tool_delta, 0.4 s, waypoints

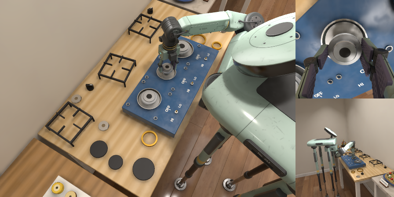R 92 868 681, 0 100 0, 91 0 41, 58. Base. Camera 983, 0 87 50, 100 0 0

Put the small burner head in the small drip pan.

R499498506500500500495 B500500500
